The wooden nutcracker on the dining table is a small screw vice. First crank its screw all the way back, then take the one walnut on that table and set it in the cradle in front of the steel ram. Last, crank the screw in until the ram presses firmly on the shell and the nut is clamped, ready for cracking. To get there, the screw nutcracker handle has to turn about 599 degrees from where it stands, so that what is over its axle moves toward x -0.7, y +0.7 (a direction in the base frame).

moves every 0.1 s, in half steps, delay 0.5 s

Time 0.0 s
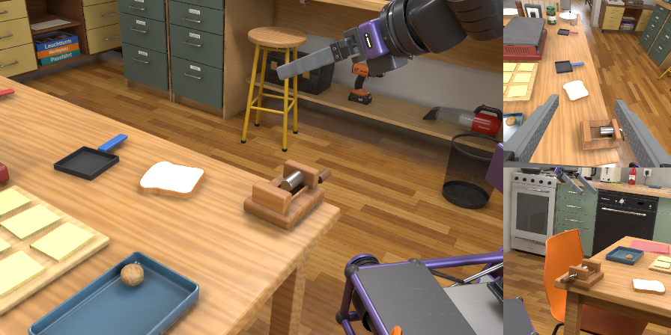C530 R522552408439551561569497572080e620466407

hold
R504508508496502500500
R509522522491506501500
R518538539474518501500
R525554548454532502500
R527556548441546504500
R526552540435556502500
R524544532435562503500
R523540530439568503500
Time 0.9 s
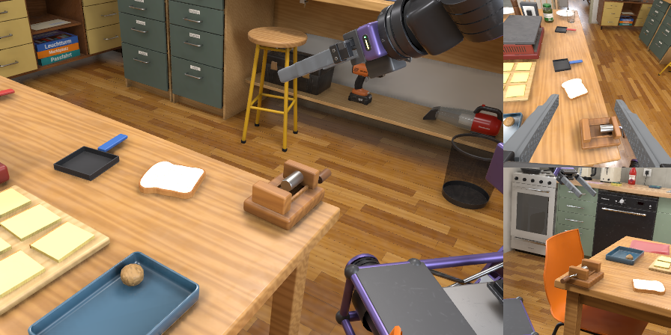C530 R523555411441554560572501569080e620466408

R522538527442574502500
R521538523444578501500
R521536523448580498500
R519534522450582496500
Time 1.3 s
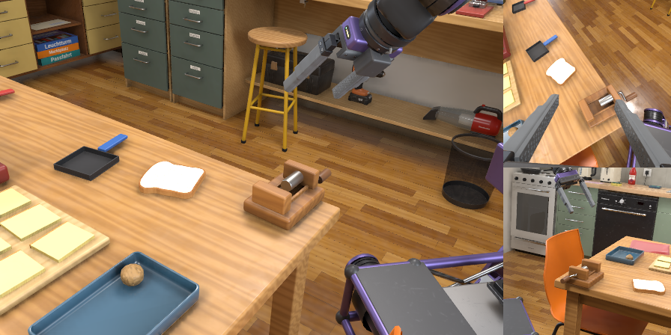C530 R528566421460577549591526533080e621466412

R519534524453586495500
R518532522455588494500
R516532521459588491500
R516530521459588489500
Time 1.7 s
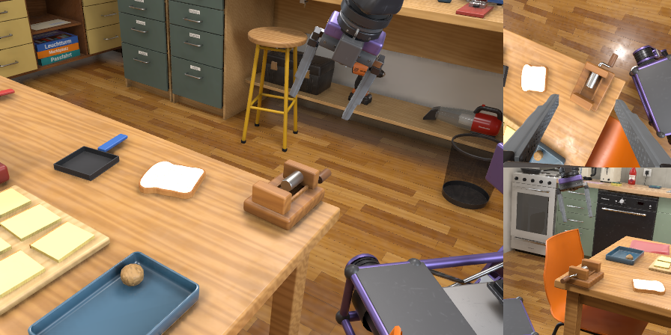C530 R533574427481594529591528468080e619466415

R515530523460590487500
R513528522461590485500
R511528521459588483500
R511526523458588482500
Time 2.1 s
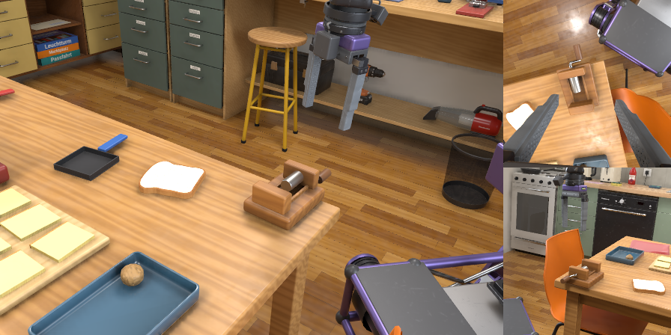C530 R537581432495600502552504414080e612468419

R509524522456586481500
R507524522455584479500
R507524522453580476500
R506522524452578475500
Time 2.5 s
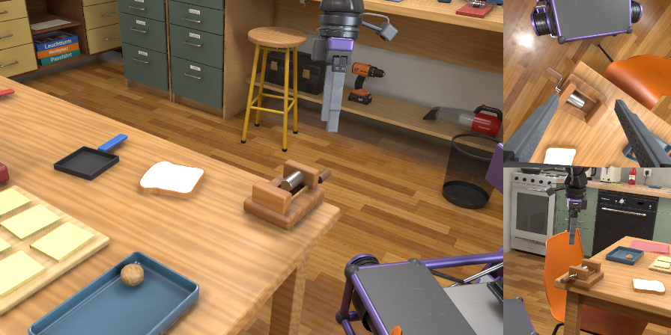C530 R540587437498597474486474404080e605470425

R505522526447574476500
R505522527445572475500
R506522530441566474500
R507524533437562474500
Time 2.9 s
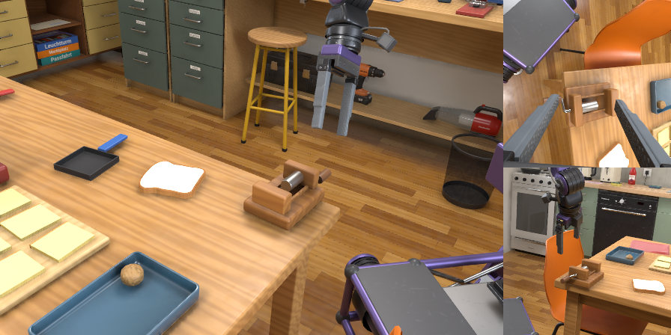C530 R542593441487585449430456445080e598475434

R511532540436554476500
R514536548439546479500
R514536548454534485500
R513532539473518492500
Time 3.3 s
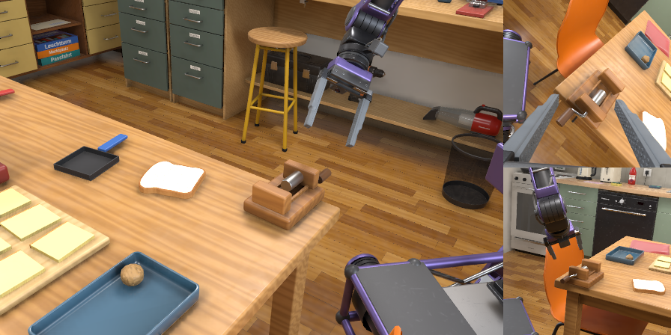C530 R543598447468565431408463508080e592483447

R509522522489506496500
hold
R502502501
hold
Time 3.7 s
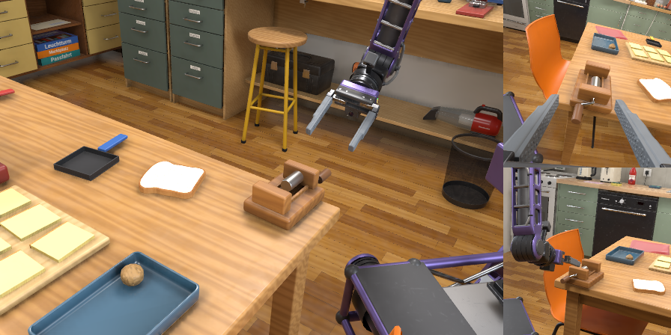C530 R545605456448539424416494554080e586498466

R500500500500500500460
R501506498491506490460
R502516494476512474463
R501522492457520456500
